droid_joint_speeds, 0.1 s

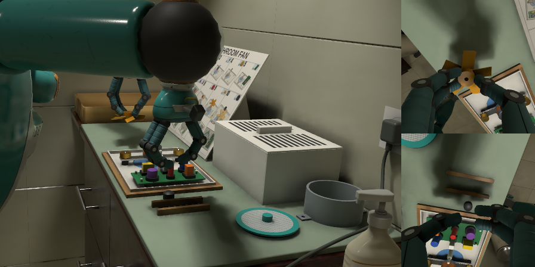R joints 90 71 -66 128 91 -87 -117, 387 -183 85, 0 0 -100, -97 -25 0, 18, tips 0 -18 129, 12 17 130, -12 17 131. L joints 87 75 -58 128 -86 92 39, 385 206 108, 0 0 -100, 83 -56 0, 18, tips 0 17 145, 12 -18 147, -12 -18 146. Torso joints 436. Base. Camera 128 -963 362, 36 90 -25, 93 -35 6

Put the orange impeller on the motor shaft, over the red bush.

[0.00, 0.00, 0.00, 0.00, 0.00, 0.00, 0.00, 0.86, 0.000, 0.000, 0.000, 0.000, 0.000, 0.000, 0.000, 0.000, 0.000, 0.35, -0.71, -0.06, -0.27, 0.02, 0.24, 0.48, 0.97, 0.000, 0.000, 0.000, 0.000, 0.000, 0.000, 0.000, 0.000, 0.000, 0.000, 0.000, 0.000, 0.00]
